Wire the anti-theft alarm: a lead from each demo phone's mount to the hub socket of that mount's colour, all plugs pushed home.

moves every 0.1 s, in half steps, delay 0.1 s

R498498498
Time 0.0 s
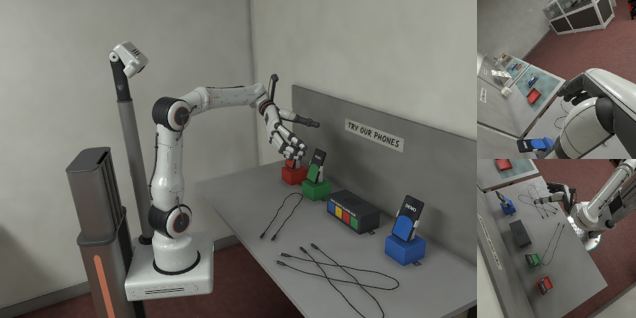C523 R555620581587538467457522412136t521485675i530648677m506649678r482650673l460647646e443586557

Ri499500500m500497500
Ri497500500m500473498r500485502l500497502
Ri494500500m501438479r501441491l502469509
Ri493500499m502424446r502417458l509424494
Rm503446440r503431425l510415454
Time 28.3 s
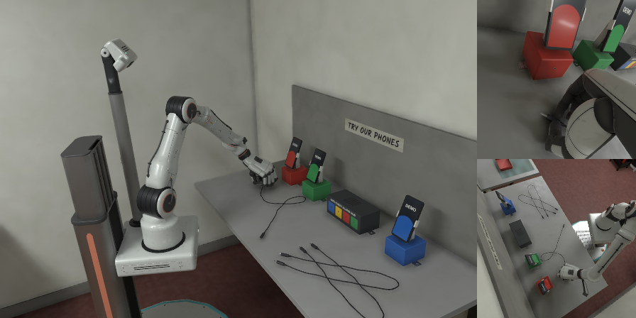C523 R518725696503599515594502465000t524551655i526579657m509562605r486557593l469555584e440600621

Rt503518490i504483489m500499495r500500496l501501496
Rt503519490i504482489r500500496
Rt502519491i504482490m500500495r500500496l501501496
Rt502519491m500500495r500500496
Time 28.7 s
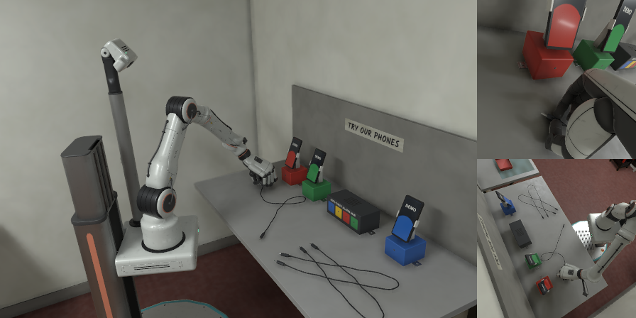C523 R518725696503599515594502465000t525553653i526577656m510561599r486557589l470557580e440600621

R500500500i504481489r500501496l501501497
Rm500500496r500501496l500501497
R498502498m500500496r500501496l500501497
hold
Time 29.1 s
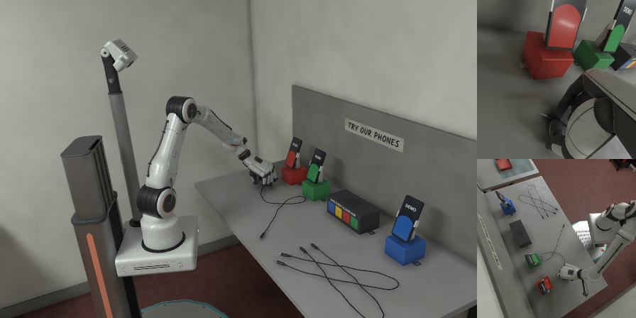C523 R518725696503599515594502465000t525553654i526577656m510562594r486558584l470558575e440600621

Rm500501497r500501497l500501497
hold
Rm500502498r499502498
R499492496502504498500
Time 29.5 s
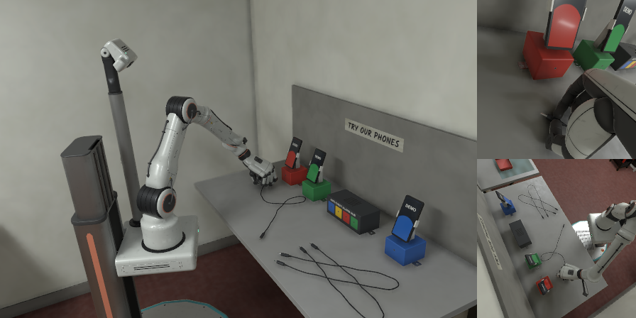C523 R518725696503599515594502465000t525553654i526577656m510563590r486559581l469559573e440600621

R501474494502512498500
R503464494504524497500m500501499r500502499
R505466491507538495500
R506476487509546495500
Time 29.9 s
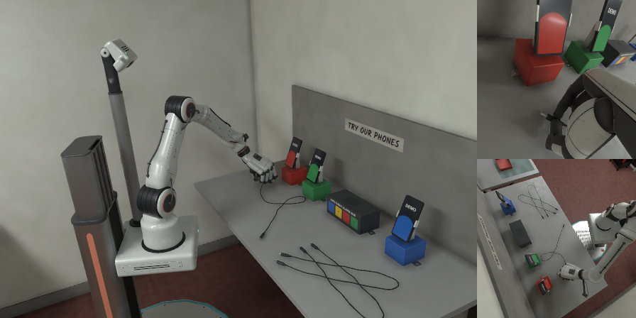C523 R519719695509598518586502449000t524553654i526577656m510564589r486561580l469559572e439599621

R510480485509548493500
R510486485507548493500
R510490485505548493500
R510492485503548490500
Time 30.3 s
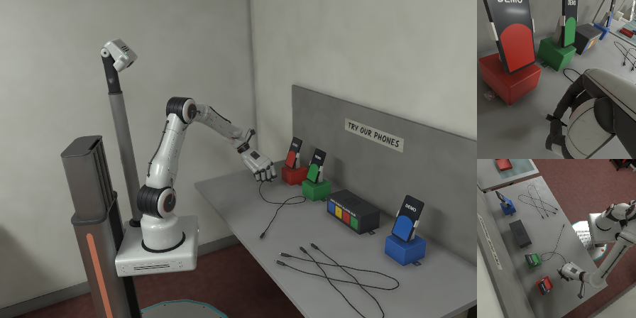C523 R522716692521596518562502422000t524553654i526577656m510564589r486561580l469559572e440602625

R510492487503546490500
R509496493503538492500
R509498495501530494500
R506498497501520496500
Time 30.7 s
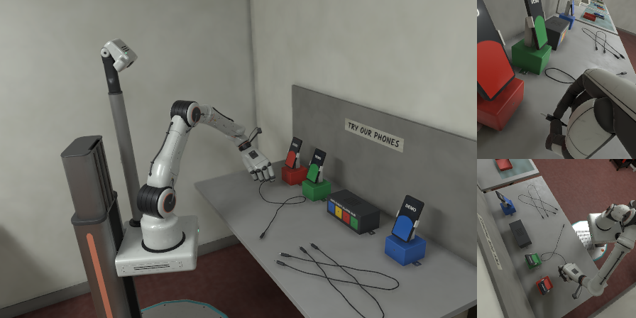C523 R524715690531594513537500407000t524553654i526577656m510564589r486561580l469559572e443608630

hold
hold
hold
R508498503497498504500
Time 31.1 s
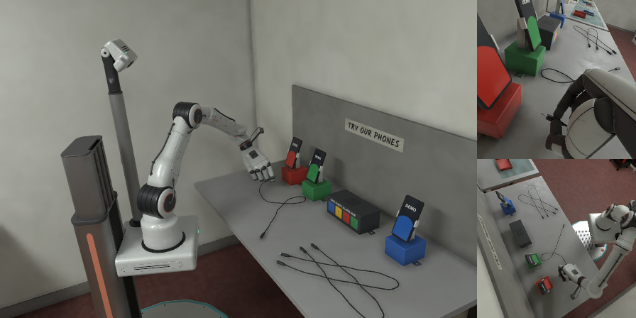C523 R525715690532594512533500406000t524553654i526577656m510564589r486561580l469559572e444609631

R519500509497498510500
R530502514494500517500
R534502515491498523500
R536500515493498519500
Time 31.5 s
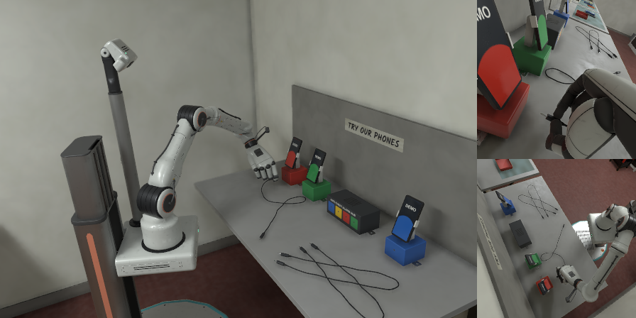C523 R530715693520598507534500406000t524553654i526577656m510564589r486561580l469559572e450616635

R533500512496498512500
R525498511499498506500
R519498509500500502500
hold
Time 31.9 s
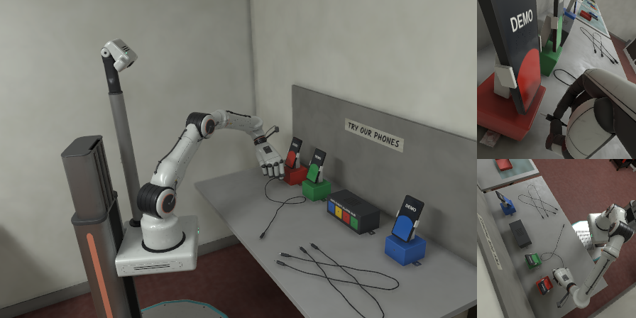C523 R535716696514599505535500406000t524553654i526577656m510564589r486561580l469559572e455623639

hold
hold
R500496500
R502496502
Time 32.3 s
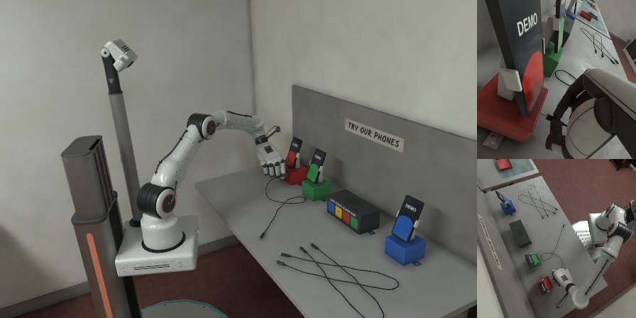C523 R536716696514599505535500406000t524553654i526577656m510564589r486561580l469559572e455624639

R504496503
R506496501
R508496501
R508496503
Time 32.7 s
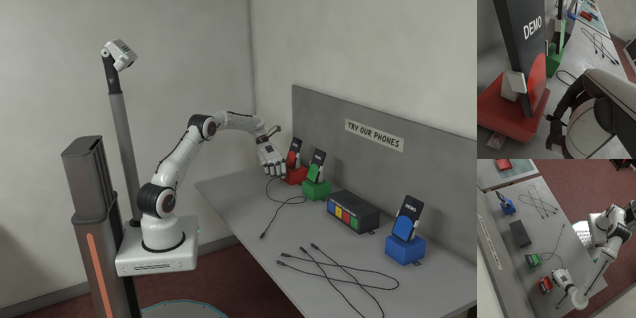C523 R537716697514599505535500406000t524553654i526577656m510564589r486561580l469559572e456625639

hold
hold
hold
R504496501
R508496503500502498500
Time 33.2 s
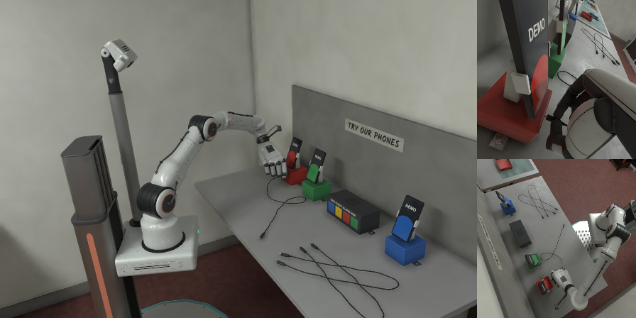C523 R538716697514599505535500406000t524553654i526577656m510564589r486561580l469559572e457626640

R512496504
R512496504
R512494504502502500500
R513496506
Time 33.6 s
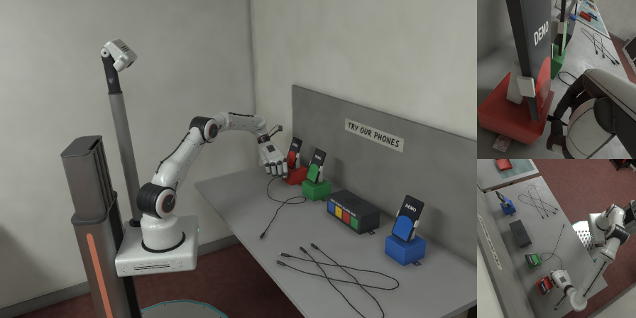C523 R539715698515599505534500406000t523553654i526578656m510564589r486561580l469559572e458628641

R517496506
R517494506
hold
hold
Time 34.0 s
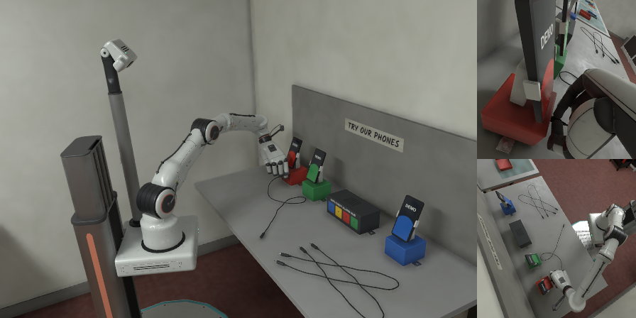C523 R540716698514599505532500405000t522554654i526578657m510564589r486561580l469559572e459630641

R506494501
R502494498
R496494497
R493494495
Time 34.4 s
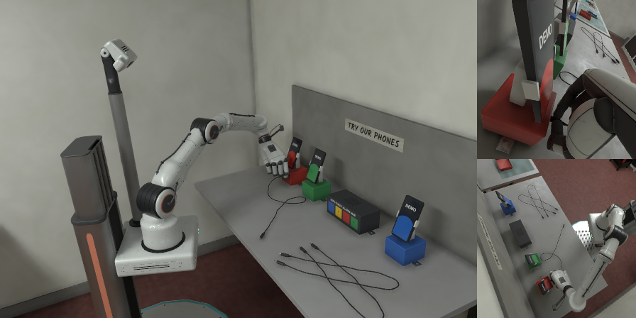C523 R540716698515599505533500406000t523553654i526578657m510564589r486561580l469559572e458628641

hold
hold
Rt502515492i503486491
R498494498t501505497i501495497
Rt500499500i500501500
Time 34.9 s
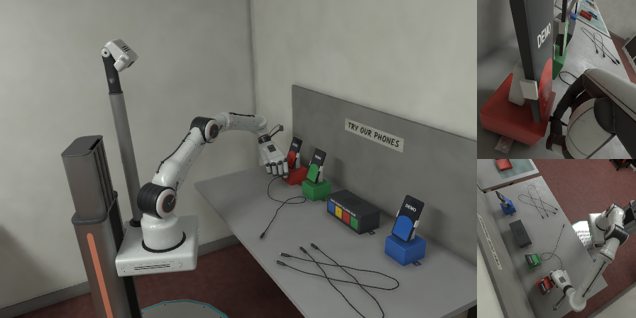C523 R540716698515599505533500406000t524553654i526577657m510564589r486561580l469559572e458628640

R496496497t500499500i500501500
Rt500498500i500502500
R492498497t500498500i500502500
R491498495t500494500i499507499m500499502r500499502l500499502
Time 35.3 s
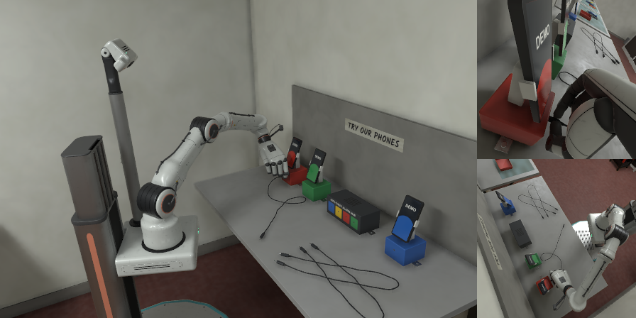C523 R539715698515599505533500406000t524551655i526580657m510564589r486561580l469559572e457627640

R489494492498498500500t500492500i498510499m500499508r500500505
R489478489496492497500t501495500i499508500m499499508r500499506l501497507
R488460484494484497500m499500509r500495506l501499504
R485456476488470496500m499499508r500496506l501498507
